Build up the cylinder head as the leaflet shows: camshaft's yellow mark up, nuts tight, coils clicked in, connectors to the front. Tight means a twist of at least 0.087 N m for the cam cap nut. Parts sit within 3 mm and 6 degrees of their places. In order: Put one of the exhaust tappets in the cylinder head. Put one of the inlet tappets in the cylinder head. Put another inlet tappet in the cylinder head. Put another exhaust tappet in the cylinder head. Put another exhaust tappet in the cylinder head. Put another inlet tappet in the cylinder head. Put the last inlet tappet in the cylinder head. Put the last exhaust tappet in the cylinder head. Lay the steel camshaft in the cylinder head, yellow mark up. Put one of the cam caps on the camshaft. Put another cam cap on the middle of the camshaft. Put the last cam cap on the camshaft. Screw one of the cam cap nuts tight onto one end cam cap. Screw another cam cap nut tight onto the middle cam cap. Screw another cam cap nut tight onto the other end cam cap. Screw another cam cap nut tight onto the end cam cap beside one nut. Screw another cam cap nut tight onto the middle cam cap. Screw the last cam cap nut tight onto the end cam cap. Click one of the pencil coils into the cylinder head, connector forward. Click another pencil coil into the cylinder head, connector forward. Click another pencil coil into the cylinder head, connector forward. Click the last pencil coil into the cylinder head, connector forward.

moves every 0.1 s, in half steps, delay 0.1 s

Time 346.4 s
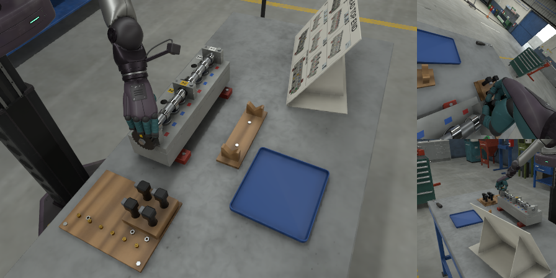C550 R461641378500600497525497403000t518536607i518557608m506543574r490540566l479539559e427528463

Rt501506495i502492495m500500498r500500499l500500499
Rt502515490i504485489m500500497r500500497l500500498
R498500501501504498500t503520487i505480485m500500497l501500497
R496500501501526498500m500500497r500500497
R496500501500550500500i505479485m500500497r500500497l501501497
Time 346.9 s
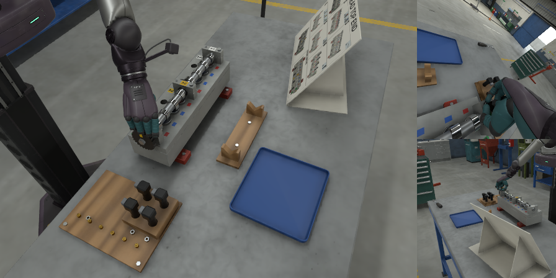C550 R461641378501600497519497402000t517537605i518557608m507543570r490540563l479539556e427529465

R498500501500568500500t503520487m500500497r500500497
R497500503500572500500m500500497r500500497l500500498
R498500501500554500500m500500497r500500497l500500498
R496500501t504516491i504483489
Rt502506497i501493497m500500501r500500501l500501500
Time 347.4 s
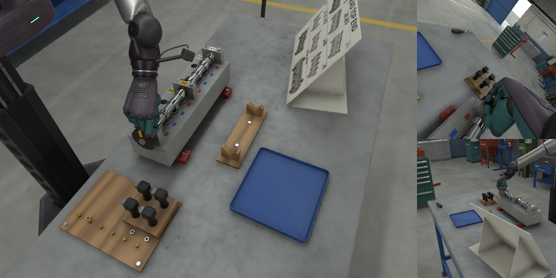C550 R461641379500600497481497402000t515537606i518558609m507543566r491540559l479540553e425549476

Rt501499500i500501500m500500502l500500501
Rt501496501i500503500
Rt500495500i499504500
Rt500496500i500503500
Rt500499500
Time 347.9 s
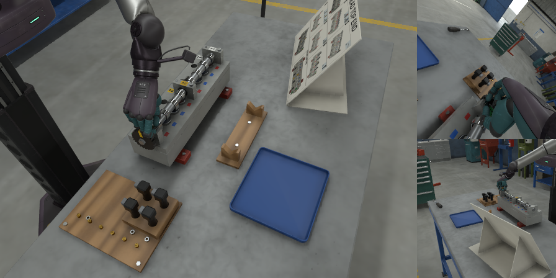C550 R461641379499600497481497402005t516533606i518561609m507543568r491540560l479540554e425549476

Ri500502500m500500501r500500501l501500501
Rt501500500i500501499m500500503r500500502l500500503
Rm500500504l500499504
Rt501499500m500500504r500500502l500499504
R498494499m500500503r500500502l500500502
R498492499r500500502l500500502
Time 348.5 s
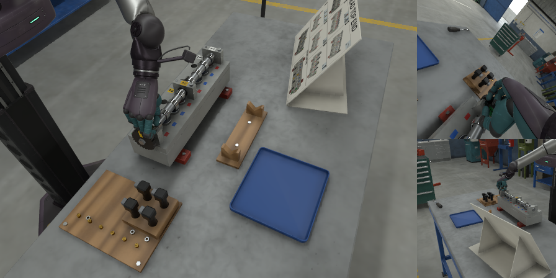C550 R461641379499600497481497402006t517532606i518563608m507543573r491540563l479539558e425549476

Rr500500502
hold
Rr499501501
hold
hold
R497498497500472500500t500501500i500499500
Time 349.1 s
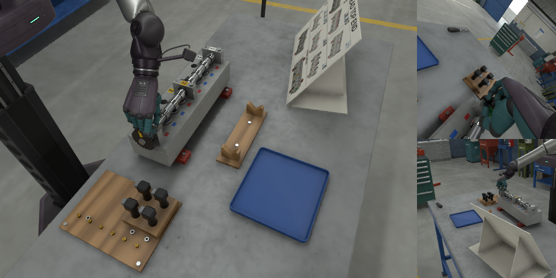C550 R461641379499600497481497402006t517532606i518563608m507543574r490540566l478539560e425549476

R497498497500442500500t500504499i500496499m500500499r500500499l500501498
R495500497500416500500t500501500i500499500m500500501r500500501l500500499
R493500496500406500500t500503499i500497499m500500499r500500499l501500499
R495500495500404500500t500499501i500501501m500500501r500500501l501500501e518316288
R501496496499404498500
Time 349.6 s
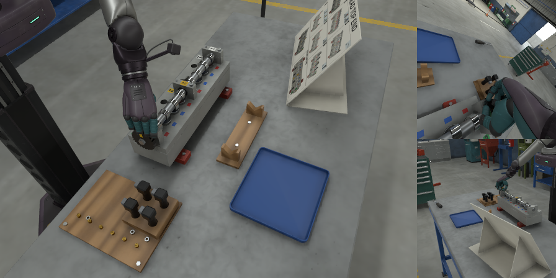C550 R460641377499600497540498409002t517534606i518560608m507543574r490540566l479539559e428522456

R506496502501408496500t500498501l500500501
R507498506502416494500t500504500i500495500
R505500505501442496500
R501500502503468497500i501495500
Rt501500499i501497498
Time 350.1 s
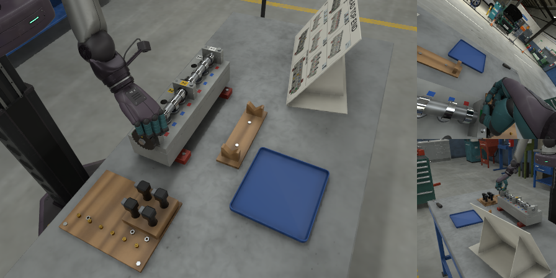C550 R461641378502600497577497436000t517536607i518558609m507543574r490540566l479539560e425507421

Rt502509494i502489493m500500498r500500498l500500498
Rt503517489i504483488m500500497r500500497l501500497
R496500501500504500500t502515491i503484490m500500497
R496502501500524500500t503517489i504482488m500500497r500500497l501501497
R494502500499550502500t503519488i504480486m500500497r500500497
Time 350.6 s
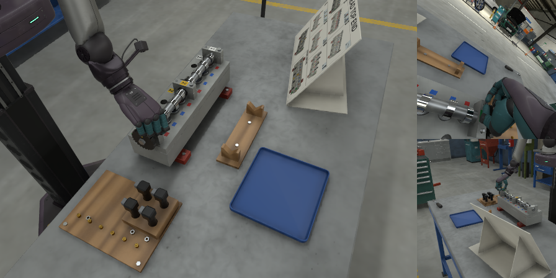C550 R461641378503600498575497434000t518536606i519557608m507543571r490540563l479539556e425507421

R494502500499570502500t503520487i504480485m500500497l500500498
R494504500499580502500m500500497r500500497l500500498
R494504500500584500500m500500497l500500498
R495502503500580500500m500500497r500501497l500501498e490656723
R499500504499558498500
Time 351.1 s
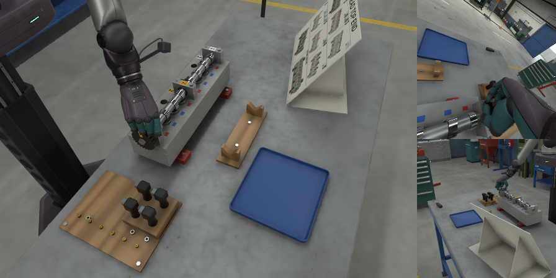C550 R460641378500600498530498405000t517537605i518557608m507543566r490540559l478540553e428524459

R501498502t503516491i504484489m500500498l500500499
Rt502506497i501493497m500500501r500499500
Rt501499500i500501500r500499501l500499501
Rt502496501i500503500l500500501
Rt501496500
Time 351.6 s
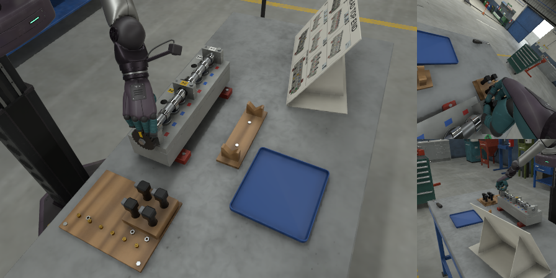C550 R461641378501600497517497401000t517536605i518558608m507543566r490540559l478540553e426534469

Ri500502500
Rt500500499
Rt500500501i499502500m500500503r500500502l501499502
Rt500499501m500500506l501498503
Rm500500506r500501504l501498503
Rm499500505r500500504l501499502
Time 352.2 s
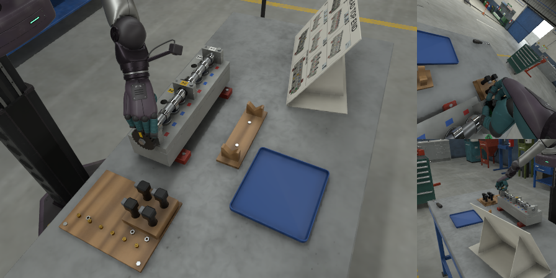C550 R461641378501600497517497401005t517533606i518562608m507543571r490540561l479538556e426534469

R498496499r500500504l500500502
R498492499r500500502
Rr500500502l500500501
R496494499l500500501
hold
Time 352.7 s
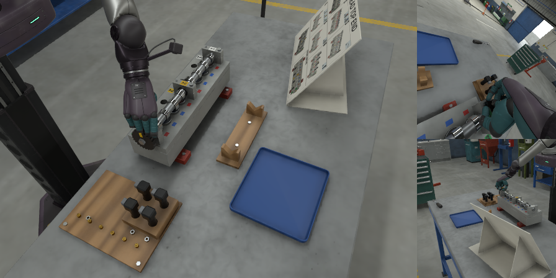C550 R461641379501600497517497401005t517532606i518562608m506543574r490540566l478538558e426534469

Rm500501501l500501501
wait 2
R498502499i500499500
R498506499t501505501i501495500
hold
Rt500504500i500494500
R496500499i500499499
